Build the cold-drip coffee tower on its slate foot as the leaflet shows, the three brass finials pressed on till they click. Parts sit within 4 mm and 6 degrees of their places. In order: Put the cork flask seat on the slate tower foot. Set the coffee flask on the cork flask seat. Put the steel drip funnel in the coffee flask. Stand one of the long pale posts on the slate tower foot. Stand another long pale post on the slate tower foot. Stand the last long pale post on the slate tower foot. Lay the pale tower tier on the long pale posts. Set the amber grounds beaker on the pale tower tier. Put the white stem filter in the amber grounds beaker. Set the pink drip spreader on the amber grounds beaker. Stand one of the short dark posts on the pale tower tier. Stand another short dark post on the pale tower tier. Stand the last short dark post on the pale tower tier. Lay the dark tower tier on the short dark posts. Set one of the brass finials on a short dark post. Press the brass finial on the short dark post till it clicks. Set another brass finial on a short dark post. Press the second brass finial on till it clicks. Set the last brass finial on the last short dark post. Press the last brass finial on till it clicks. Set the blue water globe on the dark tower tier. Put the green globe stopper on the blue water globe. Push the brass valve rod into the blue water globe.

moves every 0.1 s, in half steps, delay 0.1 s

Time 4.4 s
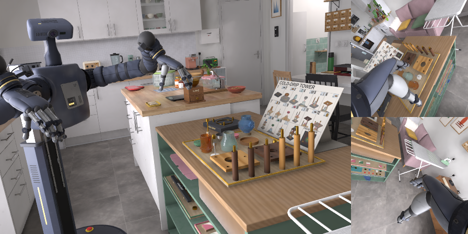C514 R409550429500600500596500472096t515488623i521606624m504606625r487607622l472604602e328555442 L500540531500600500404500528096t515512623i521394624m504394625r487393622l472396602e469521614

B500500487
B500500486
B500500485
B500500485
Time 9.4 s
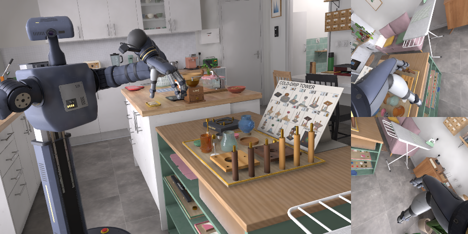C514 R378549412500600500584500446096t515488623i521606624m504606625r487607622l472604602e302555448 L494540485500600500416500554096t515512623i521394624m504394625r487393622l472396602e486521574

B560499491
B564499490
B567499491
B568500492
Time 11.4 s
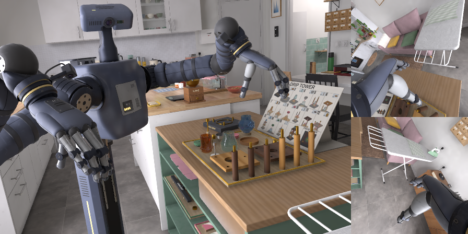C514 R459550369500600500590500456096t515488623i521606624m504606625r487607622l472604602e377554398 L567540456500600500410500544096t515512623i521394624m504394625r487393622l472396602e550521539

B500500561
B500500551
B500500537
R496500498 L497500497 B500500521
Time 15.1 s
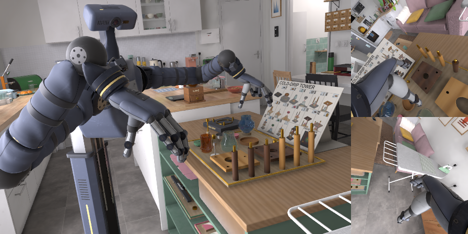C514 R488549378500600500597500474096t515488623i521606624m504606625r487607622l472604602e406555390 L581567533500600500401500512096t515512623i523394624m506394625r490460566l479461559e534539612

L507564580500490500500
L507564580500492500500
L507566580500492500500
L506568579500492500500
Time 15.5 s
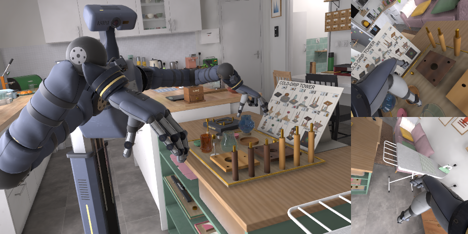C514 R488549378500600500597500474096t515488623i521606624m504606625r487607622l472604602e406555389 L582581550500600500400500505096t515512623i523394624m506394625r490460566l479461559e524543625

L506568576500492500500
L507568573500494500500
L506566566500494500500
L505558553
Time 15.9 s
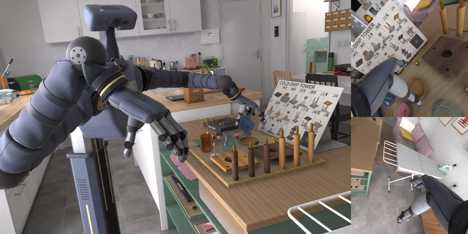C514 R488549378500600500597500474096t515488623i521606624m504606625r487607622l472604602e406555389 L584596567500600500400500500096t515512623i523394624m506394625r490460566l479461559e514545635

L503548537500498500500
L502534521
L501520510
L500510503
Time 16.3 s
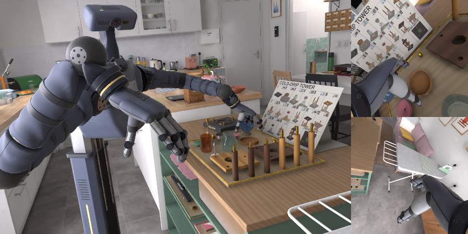C514 R488549378500600500597500474096t515488623i521606624m504606625r487607622l472604602e406555389 L584607576500600500400500498096t515512623i523394624m506394625r490460566l479461559e510546638

hold
hold
hold
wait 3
Le504488499
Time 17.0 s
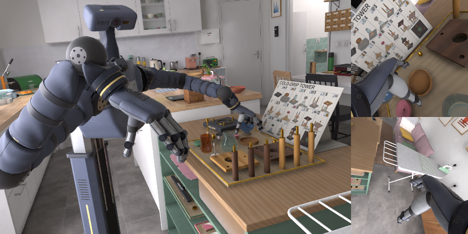C514 R488549378500600500597500474096t515488623i521606624m504606625r487607622l472604602e406555389 L584608576500600500400500498096t515512623i523394624m506394625r490460566l479461559e510547638

Le507476499
Le509472498
Le510472497
Le510470497
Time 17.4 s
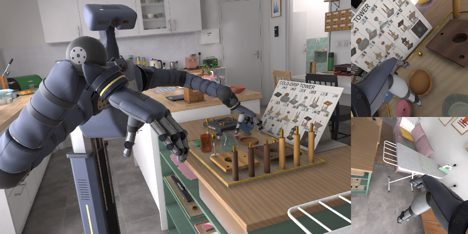C514 R488549378500600500597500474096t515488623i521606624m504606625r487607622l472604602e406554390 L585608576500600500400500498096t515512623i523394624m506394625r490460566l479461559e511543638

Le510468497
Le509466498
Le512470492
Le510470494
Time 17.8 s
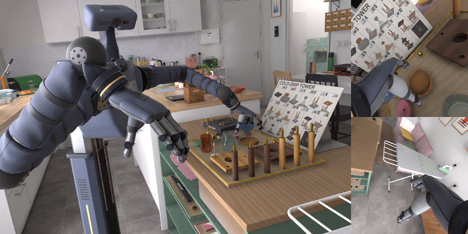C514 R488550378500600500597500474096t515488623i521606624m504606625r487607622l472604602e406555389 L584608576500600500400500498096t515512623i523394624m506394625r490460566l479461559e513536638

Re498502501 Le511470491
L500500500e509468489
Le512464487
Le511466488
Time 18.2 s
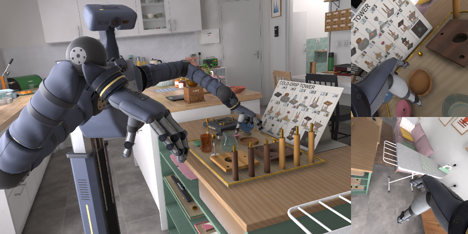C514 R488549378500600500597500474096t515488623i521606624m504606625r487607622l472604602e406555390 L584608576500600500400500498096t515512623i523394624m506394625r490460566l479461559e515529636

Le513464484
Le516456479
Le513458481
Le510470484
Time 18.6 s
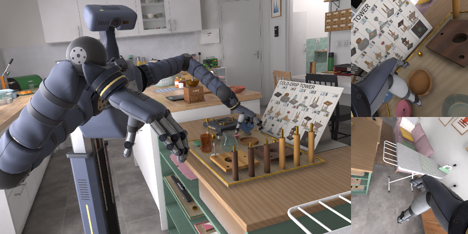C514 R488549378500600500597500474096t515488623i521606624m504606625r487607622l472604602e406555389 L585608576500600500400500498096t515512623i523394624m506394625r490460566l479461559e518520633

hold
hold
hold
hold
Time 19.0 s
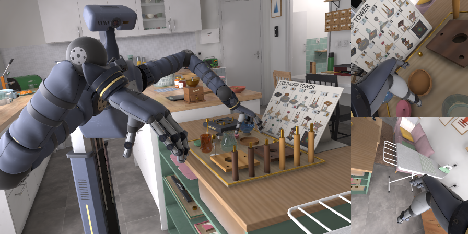C514 R488549378500600500597500474096t515488623i521606624m504606625r487607622l472604602e406555389 L585608576500600500400500498096t515512623i523394624m506394625r490460566l479461559e519517631

L500508497
L499520493e509518495
L501534492e510532497
L500544494e510538497
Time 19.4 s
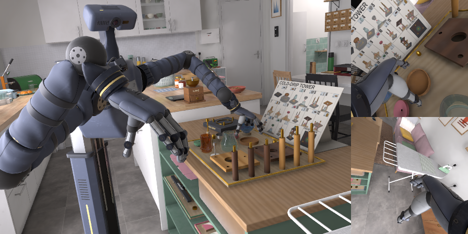C514 R488549378500600500597500474096t515488623i521606624m504606625r487607622l472604602e406555389 L585611575500600500400500498096t515512623i523394624m506394625r490460566l479461559e520518630

L499540498e509532495
L500526500e503524500
L500512500
hold
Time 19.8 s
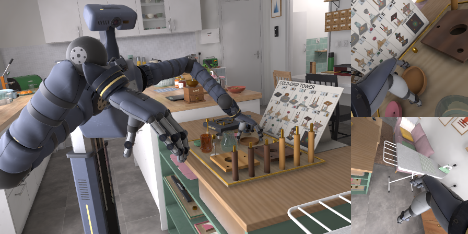C514 R488550378500600500597500474096t515488623i521606624m504606625r487607622l472604602e406555390 L585618574500600500400500498096t515512623i523394624m506394625r490460566l479461559e522525630

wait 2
Lt500495501i501508501m500505500
hold
Lt500496501i500507501m500505500
Lt500493500i500505500m500505500
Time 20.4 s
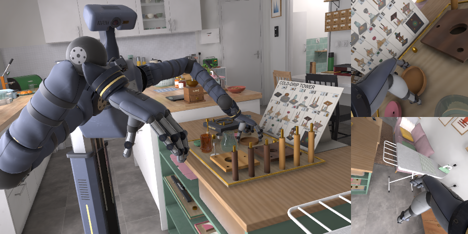C514 R488549378500600500597500474096t515488623i521606624m504606625r487607622l472604602e406555389 L585618575500600500400500498094t515508624i524401625m506398625r490460566l479461559e521525630

Li500505500m500505500
Lt500499500i500499500m500505500
Lm500505500
Lt500501501m501500500
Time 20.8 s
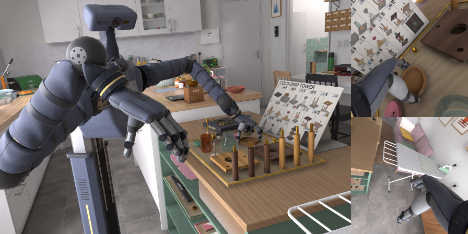C514 R488549378500600500597500474096t515488623i521606624m504606625r487607622l472604602e406555389 L585618575500600500400500498087t515505624i524403625m506403625r490460566l479461559e521525630

Lt500491501i500504500m500501500r500500499
Lt500485501i500506500m500502500r500500497l500499498
Lt500483501i500507501m500506500l501500497
Lt500486501i499508501m500507500r500500497l501500497
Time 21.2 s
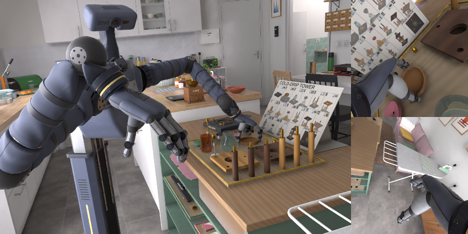C514 R488549378500600500597500474096t515488623i521606624m504606625r487607622l472604602e406555389 L585618575500600500400500498085t515503624i524403625m506403625r490460565l479461559e521525630

L500494500t501488501i499509501r500500497l501500498
L500482500r500500497l500500498
L498462501502498499500r500500497l500500498e484500516
L498442504e472506529
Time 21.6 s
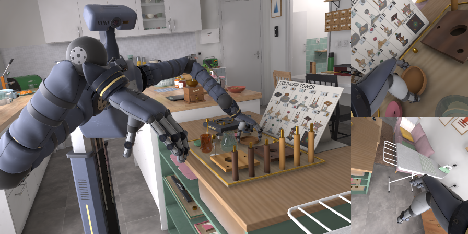C514 R488549378500600500597500474096t515488623i521606624m504606625r487607622l472604602e406555389 L585617575500600500400500498084t515503624i524404625m506404625r490460561l479461556e521525630

L498426513500500500500r500499497l500499498e462508535
L497410524e454502539
L494406542
L490414563500502500500r500499498l500499498
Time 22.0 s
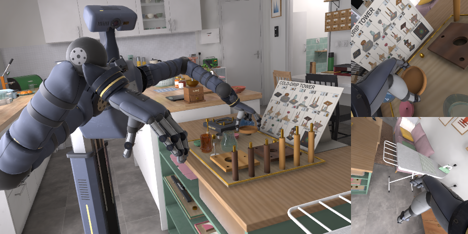C514 R488550378500600500597500474096t515488623i521606624m504606625r487607622l472604602e406555389 L584601577500600500400500497084t515503624i524404625m506404625r490459558l479460553e513526638

L486438583501504502500
L485458597500504500500
L484478605500504500500r499499499l500499499
L484494608500506500500
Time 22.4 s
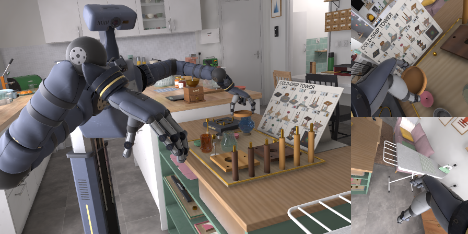C514 R488550378500600500597500474096t515488623i521606624m504606625r487607622l472604602e406555390 L581587594501600500400501499084t515503624i524404625m506404625r490458557l478459551e497528648

L482506606500506500500
L482516606501506502500
L482522606e439528512
L482526606500504500500e447528508
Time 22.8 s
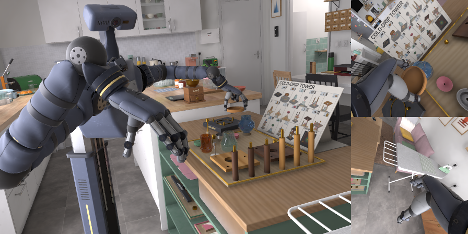C514 R488549378500600500597500474096t515488623i521606624m504606625r487607622l472604602e406555390 L577587617500600500400500504084t515503624i524404625m506404625r490458556l478458551e480534653

L483530604500506500500e453522506
L481534602502506499500e461516504
L484538599502504499500e473512502
L485546597500504500500e484510500
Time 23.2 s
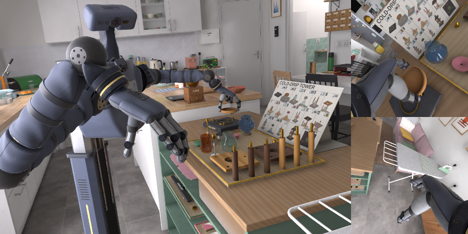C514 R488550378500600500597500474096t515488623i521606624m504606625r487607622l472604602e406555390 L573594640501600500400501507084t515503624i524404625m506404625r490458556l478458551e470539655

L487552581
L489556562503502500500
L494550539
L497536518
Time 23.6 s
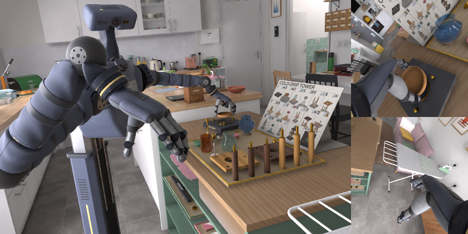C514 R488549378500600500597500474096t515488623i521606624m504606625r487607622l472604602e406555390 L570605658500600500400500510084t515503624i524404625m506404625r490458556l478458551e469540655

L500522506
hold
hold
hold
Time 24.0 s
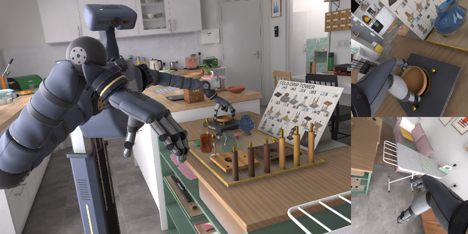C514 R488549378500600500597500474096t515488623i521606624m504606625r487607622l472604602e406555390 L570610660500600501400500510084t515503624i524404625m506404625r490458556l478458551e470540654

hold
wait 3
L499508498497500500500
L499514496e506490500
L499514496e508486501
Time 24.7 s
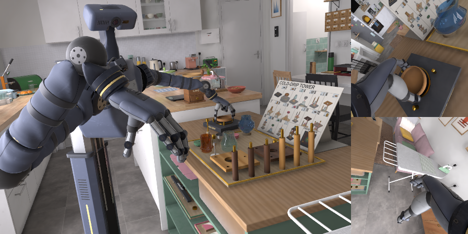C514 R488549378500600500597500474096t515488623i521606624m504606625r487607622l472604602e406555390 L570611660501600500400500510084t515503624i524404625m506404625r490458556l478458551e470540654

L499512498e508488501
L500510500e504496499
L500506500
hold
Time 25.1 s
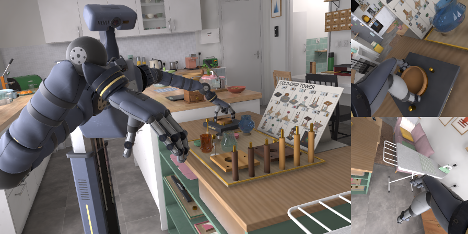C514 R488549378500600500597500474096t515488623i521606624m504606625r487607622l472604602e406554390 L570613660501600500400501510084t515503624i524404625m506404625r490458556l478458551e472538654

hold
hold
Lt500493501i500504501m500503500
Lt500501500i500501500m500501500
L500500500t500502500i500499500m500499500
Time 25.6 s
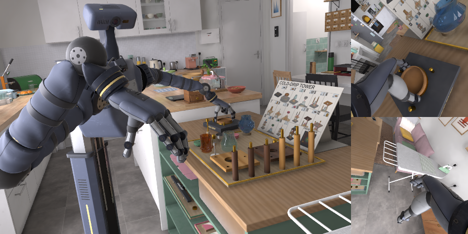C514 R488550378500600500597500474096t515488623i521606624m504606625r487607622l472604602e406554390 L570613660501600500400501510085t515504624i524404625m506404625r490458556l478458551e472538654

L500498500t500502500i500497500m500497500
Lt500503500i500496500m500496500
L500496500t500506499i500496500m500492500r500501502l500501501
L500486500t500506499i500496500m500492500r501503503l501503503
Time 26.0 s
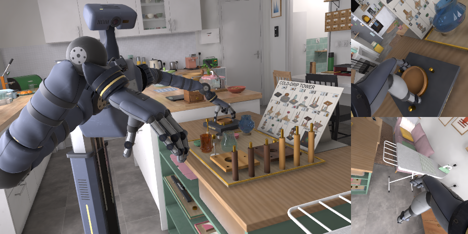C514 R488549378500600500597500474096t515488623i521606624m504606625r487607622l472604602e406554390 L570613660501600500400501510093t515508624i524400625m506400625r490458556l478458551e472538654

L500476497i500496499r500501506l500501504
L499462483t500501500i500496499m500498500r500501504l500500505
L494450465500502500500r500500503l501501505
L492448441500508500500r500500502
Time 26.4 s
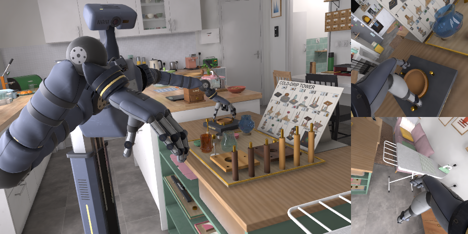C514 R488549378500600500597500474096t515488623i521606624m504606625r487607622l472604602e406554390 L569607657501600500400501510096t515513623i524394624m506394625r490460561l478460556e470538655

L488454418500512500500r500500502l501501503
L488462405500514500500r500500502
L487468401501516502500r500500502e493502501
L487474398500518503500r500500502e503504500
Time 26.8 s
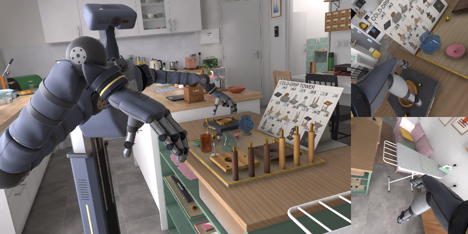C514 R488549378500600500597500474096t515488623i521606624m504606625r487607622l472604602e406554390 L567598639501600500402501519096t515512623i524394624m506394625r490460564l479461559e465538655

L487476398498520501500
L486478397500520500500
L486480397500522500500
L486482397498522501500
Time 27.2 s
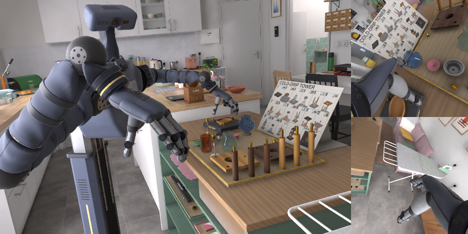C514 R488549378500600500597500474096t515488623i521606624m504606625r487607622l472604602e406555389 L564592617501600501406500533096t515512623i524394624m506394625r490460566l479461560e467537655

L486484397498522501500
L486486397498522501500
L488488395500520500500
L488488395500520500500
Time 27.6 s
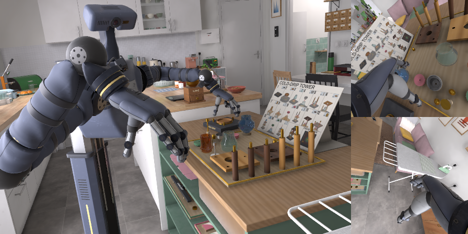C514 R488549378500600500597500474096t515488623i521606624m504606625r487607622l472604602e406555389 L561589594500600501412500548096t515512623i524394624m506394625r490460566l479461560e475534654

L486490397498518501500
L486492397498516501500
L486496399500514500500
Re500500500 L487504414499512498500e566480473
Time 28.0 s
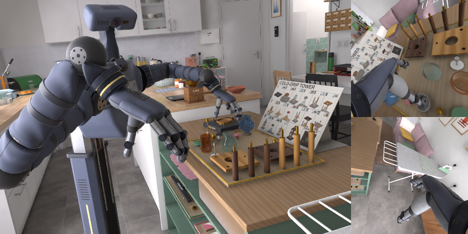C514 R488549378500600500597500474096t515488623i521606624m504606625r487607622l472604602e406555389 L559587571500600501419499559096t515512623i524394624m506394625r490460566l479461560e490531651

L490510432499508498500
L494514455
L496518477498502501500
L498512491
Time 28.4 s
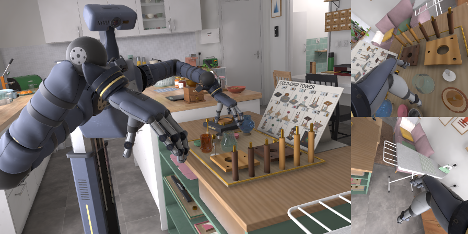C514 R488550378500600500597500474096t515488623i521606624m504606625r487607622l472604602e406555390 L557590558500600501422500563096t515512623i524394624m506394625r490460566l479461560e502528645

hold
hold
hold
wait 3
L501506502t500492501i500509501m500509500
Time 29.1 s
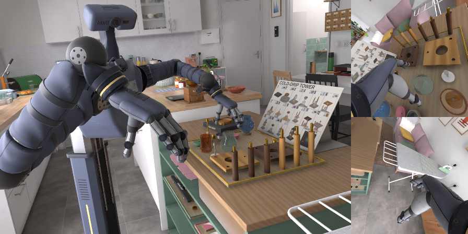C514 R488549378500600500597500474096t515488623i521606624m504606625r487607622l472604602e406555390 L557591558500600500423500563096t515512623i524394624m506394625r490460566l479461560e503528645

L503512500t500488501i500512501m500513500
L503524500500498500500t500486501i500514500m500512500
L501532502t500490501i500510500m500511500
L501536502m500505500
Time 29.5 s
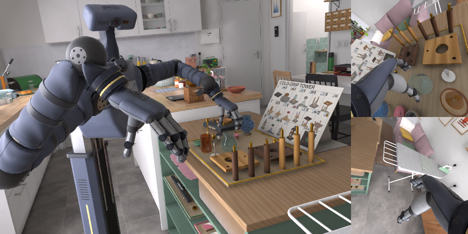C514 R488549378500600500597500474096t515488623i521606624m504606625r487607622l472604602e406555390 L557594558500600500422500563078t515500624i524408625m506407625r490460566l479461560e504528644

L500536500m500505500
L500528500t500499498
L500516500t500502500i500503500m500504500
L500506500t501489500i499508500m500508499r500499498l500500498
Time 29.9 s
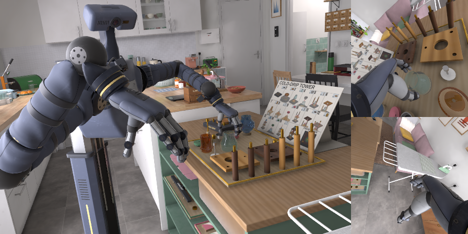C514 R488549378500600500597500474096t515488623i521606624m504606625r487607622l472604602e406555390 L557601558500600500422500563068t515496625i524412625m506413625r490460566l479461560e505530643

L500502500t500498500i500501500m500501500r500500501l501500500
Lt500489499i500504500m500503500r500500499l500500499
Lt500503499i500495500m500495501r500500501l500500501
Lt500500499i500504500m500504500
Lt500496500i500505500m500505500
